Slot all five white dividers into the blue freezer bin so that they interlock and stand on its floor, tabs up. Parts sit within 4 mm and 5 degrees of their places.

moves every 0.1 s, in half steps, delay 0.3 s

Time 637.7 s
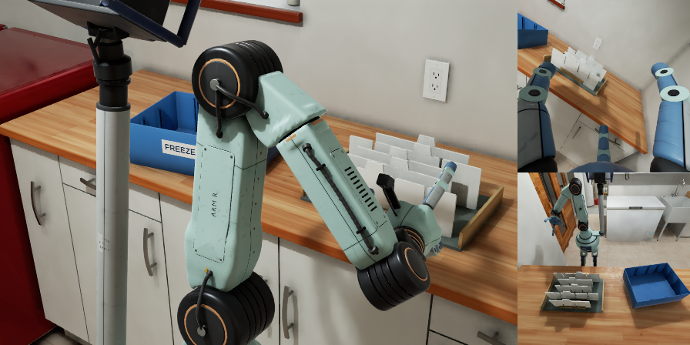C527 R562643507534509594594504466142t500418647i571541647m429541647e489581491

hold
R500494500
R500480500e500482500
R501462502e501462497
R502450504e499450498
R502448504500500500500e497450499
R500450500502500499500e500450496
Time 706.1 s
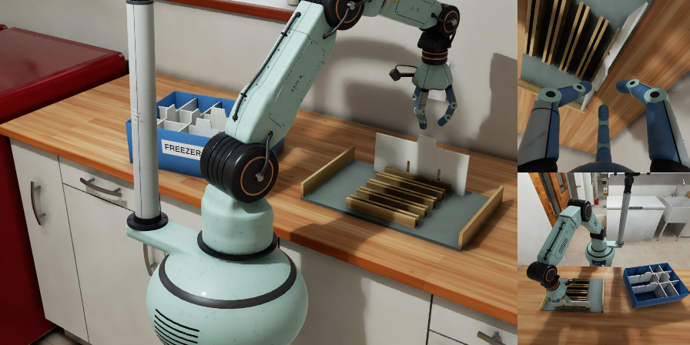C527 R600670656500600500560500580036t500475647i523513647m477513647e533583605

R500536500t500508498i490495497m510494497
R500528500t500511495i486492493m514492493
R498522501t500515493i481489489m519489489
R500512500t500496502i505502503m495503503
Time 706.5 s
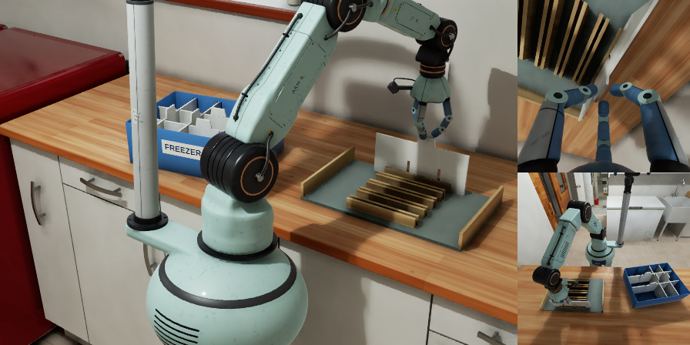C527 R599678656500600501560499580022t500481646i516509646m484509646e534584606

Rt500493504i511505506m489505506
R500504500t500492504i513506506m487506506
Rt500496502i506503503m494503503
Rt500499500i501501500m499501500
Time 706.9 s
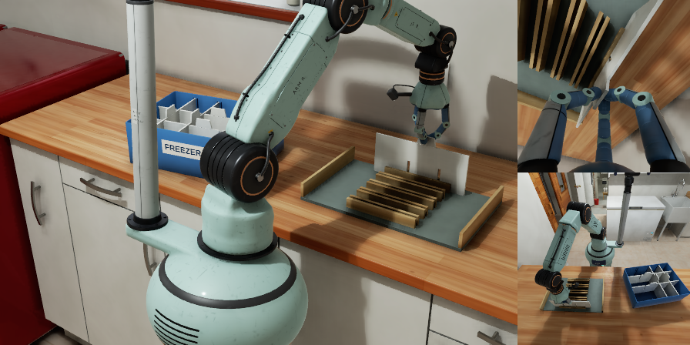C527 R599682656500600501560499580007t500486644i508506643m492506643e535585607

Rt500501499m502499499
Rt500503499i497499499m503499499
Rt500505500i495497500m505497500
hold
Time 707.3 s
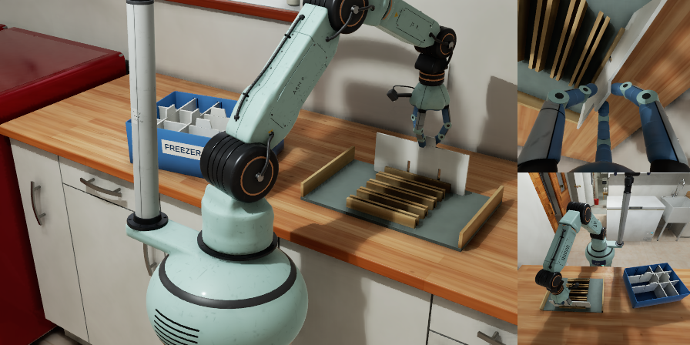C527 R599682656500600501560499580024t500480647i518510647m482510647e535585607

Rt500504500i496497500m504497500
Rt500505500i495497500m505497500
Rt500505500i495497500m505497500
Rt500501500i495497500m505497500
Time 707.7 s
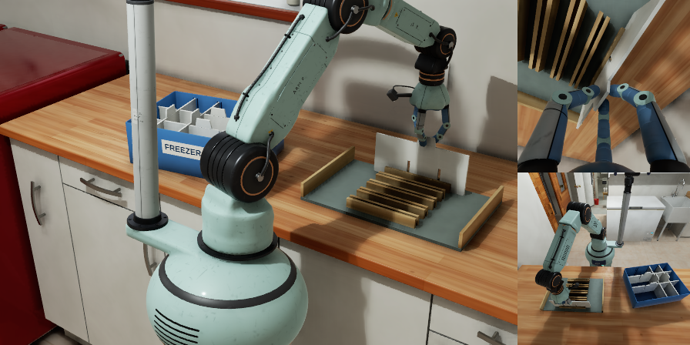C527 R599682656500600501560499580014t500485647i513507647m487507647e535585607

Rt500499499i500500499m506496499
Rt500503499i497498498m503498498
Rt500511495i491494494m509494494
Rt500516492i483490489m516490488
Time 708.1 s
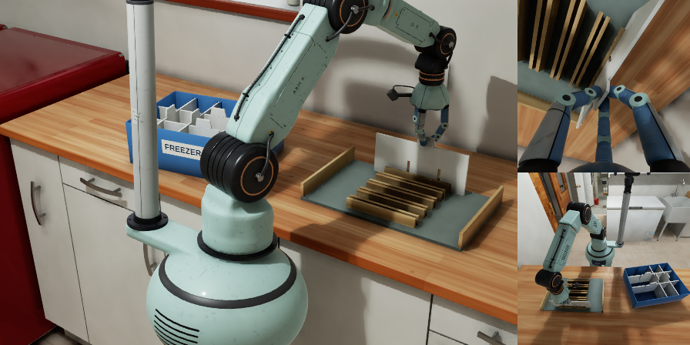C527 R599682656500600501560499580007t500488647i509506648m491506648e535585607

Rt500518490i480487486m519487485
hold
hold
R500484500i483488488
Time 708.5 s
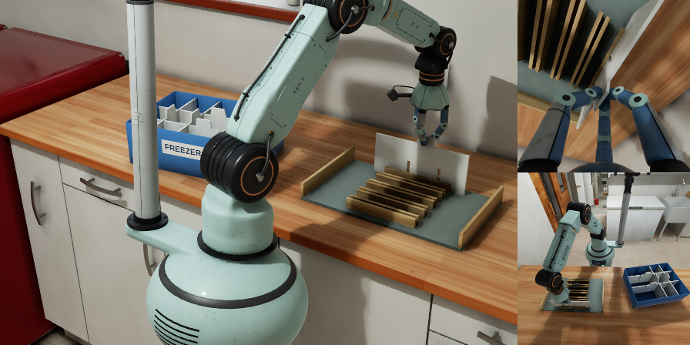C527 R599682656500600501560499580002t500489646i506505646m494505646e535585607

R500468500
R499450498
R499434498
R499412498
R499396498
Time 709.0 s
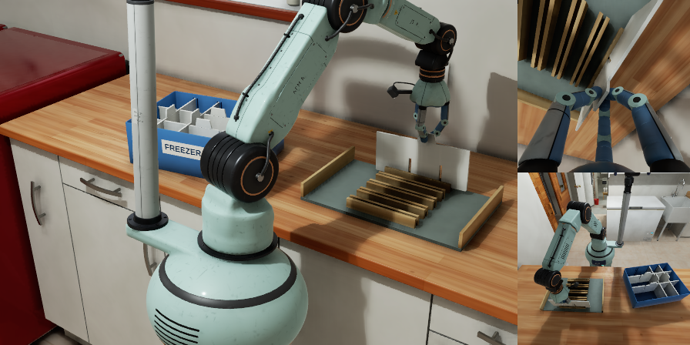C527 R599679656501600501560499580001t500489646i506504646m494505646e534584606

R499394498i482488487
R500404500500500500500
R502430499
R500458500
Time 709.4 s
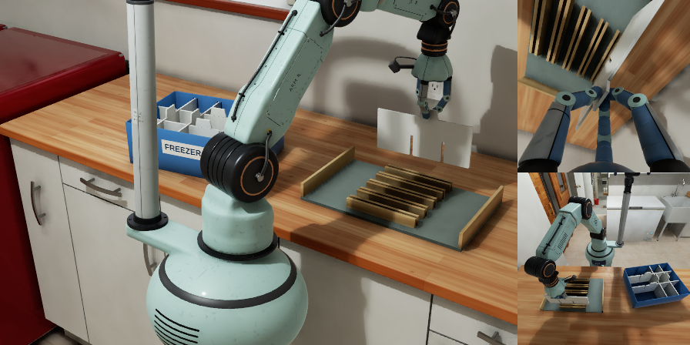C527 R599661656501600501560499580001t500489646i505504646m494504646e531580603

R500482500
R500494500
hold
hold
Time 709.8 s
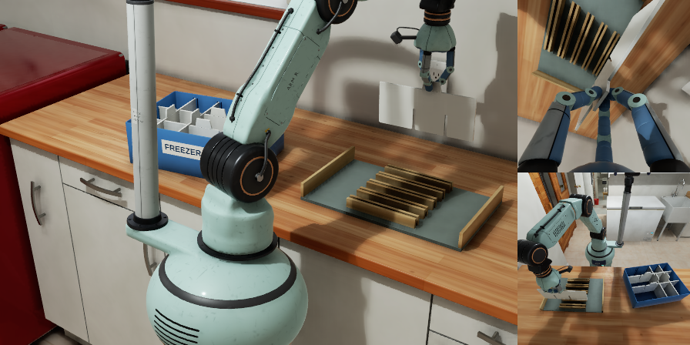C527 R599645655501600501560498580001t500489646i505504646m494504646e529579602

R487500505
R470500511
R442498519499504498500
R417498527499512498500
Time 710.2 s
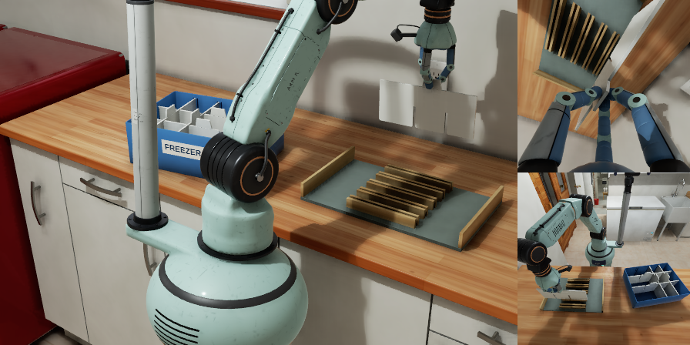C527 R599644655501600501560499580001t500489646i505504646m494504646e529579602

R394498535500526500500
R383498539498538501500
R376498540498544501500
R373500542498548501500
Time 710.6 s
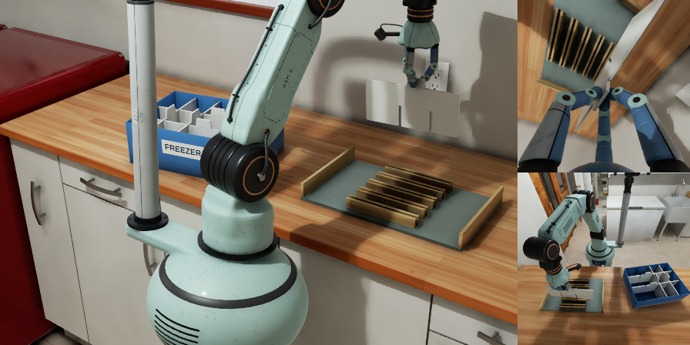C527 R588644659502600501563498578001t500489646i505504646m494504646e522574601

R376500542498550501500
R374498543498550501500
R374498543499548503500
R373500542501548502500
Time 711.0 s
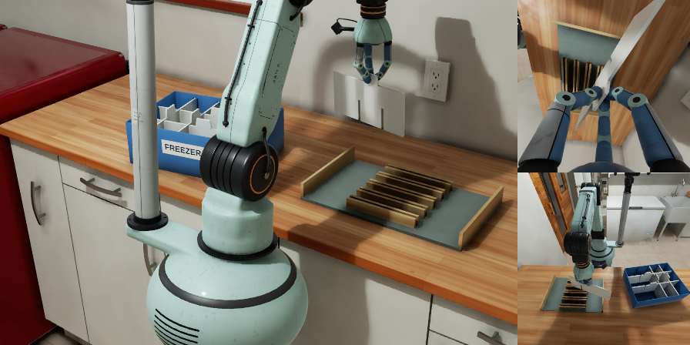C527 R561644668502600499584499554001t500489646i505504646m494504646e509569599

R375500541501550502500
R377498542499550503500
R376498544499550503500
R375500545499550503500
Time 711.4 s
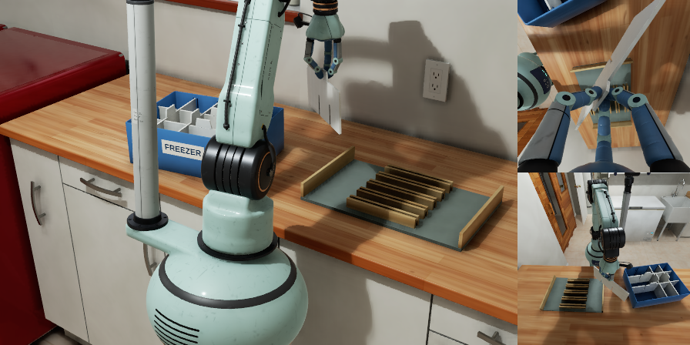C527 R533645677501600497598500520001t500489646i505504646m494504646e501567599

R374500543499548503500
R376500542500546504500
R385504540502534504500
R399508535501522502500
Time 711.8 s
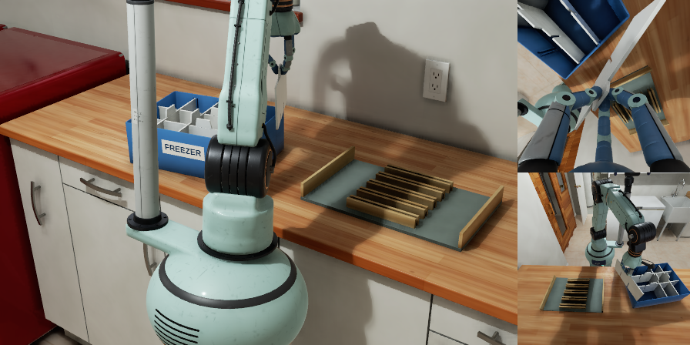C527 R506644686499600496599501483001t500489646i505504646m494504646e495568603

R425510525
R450510517
R473508509
R487504505
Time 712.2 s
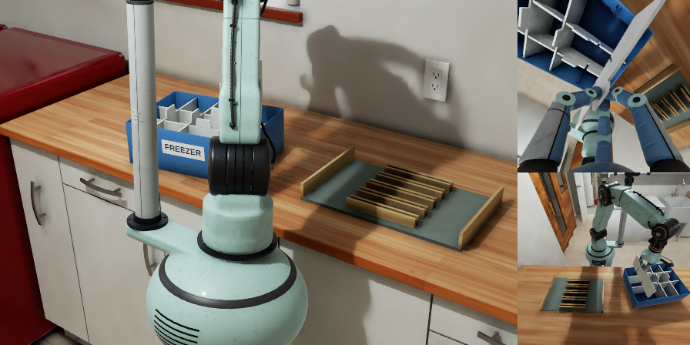C527 R481645694497600496591501458001t500489646i505504646m494504646e488571610

R495500503501500502500
hold
hold
hold
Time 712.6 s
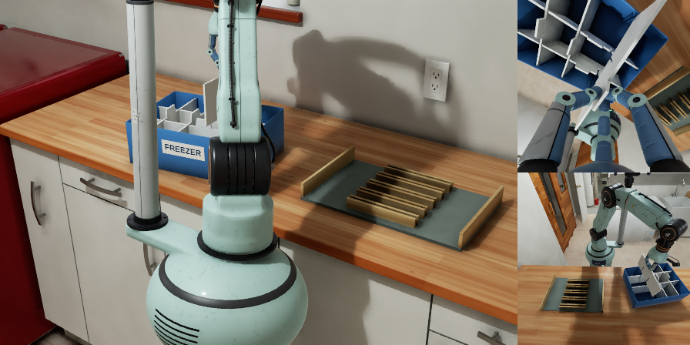C527 R474647696496600496590502457001t500489646i505504646m494504646e486572613

hold
R502504499
R504508500501500502500
R504510500
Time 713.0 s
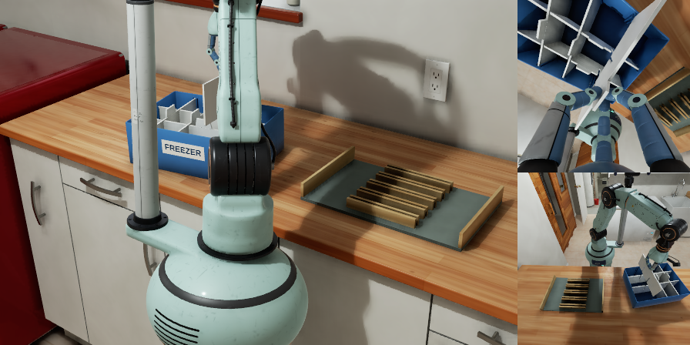C527 R474647696496600496590502457001t500489646i505504646m494504646e486572613

R504510500501500502500
R503514501501500502500
R501518502
R502518504
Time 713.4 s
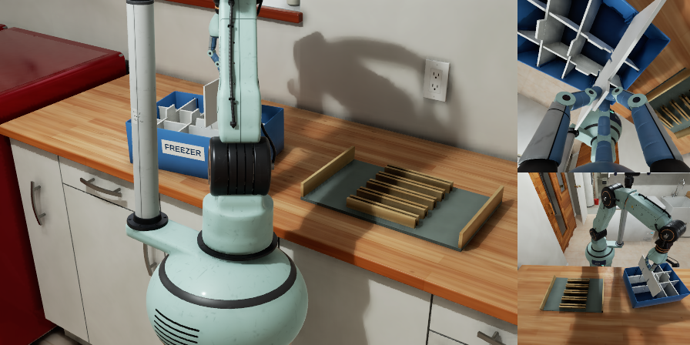C527 R474649696495600497590503457001t500489646i505504646m494504646e486572613

R504514507
R505512509
R505512509
R503512505
